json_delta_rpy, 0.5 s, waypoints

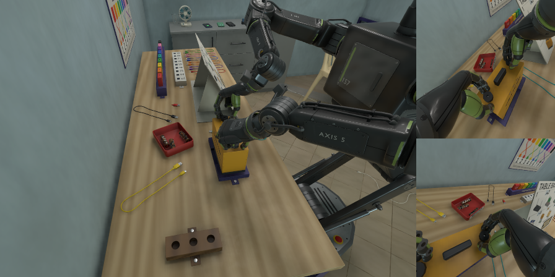R 509 -67 139, 21 20 -96, 65 -76 -2, 27, tips 15 25 124, 23 68 125, 6 67 124, -10 42 57, -22 41 52. L 511 71 139, -17 -24 -95, -81 59 0, 31, tips 15 -24 125, 23 -70 126, 6 -69 125, -10 -42 57, -22 -41 52. Base. Camera 671 503 566, -13 -73 -67, -98 18 0

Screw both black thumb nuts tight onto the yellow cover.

{"right": {"position": {"x": 0.3, "y": -2.8, "z": -0.4}, "rotation": {"roll": 0.7, "pitch": -1.4, "yaw": 55.5}, "grip": 0.35, "thumb": {"thumb_x": -0.3, "thumb_y": -2.6, "thumb_z": 0.0}, "index": {"index_x": 0.2, "index_y": 2.3, "index_z": 0.0}, "middle": {"middle_x": 0.5, "middle_y": 5.7, "middle_z": 1.2}, "ring": {"ring_x": 0.0, "ring_y": -3.3, "ring_z": 7.5}, "little": {"little_x": 1.1, "little_y": -2.2, "little_z": 6.9}}, "left": {"position": {"x": -1.1, "y": -1.1, "z": -0.4}, "rotation": {"roll": 0.5, "pitch": 0.2, "yaw": 30.6}, "grip": 0.36, "thumb": {"thumb_x": 0.1, "thumb_y": 0.6, "thumb_z": 0.0}, "index": {"index_x": 0.0, "index_y": -0.7, "index_z": 0.0}, "middle": {"middle_x": 0.0, "middle_y": -4.2, "middle_z": 1.0}, "ring": {"ring_x": 0.0, "ring_y": 3.3, "ring_z": 7.0}, "little": {"little_x": 1.5, "little_y": 2.7, "little_z": 6.1}}, "base": {"forward": 0.1, "left": 0.0, "turn_left": 0.0}}
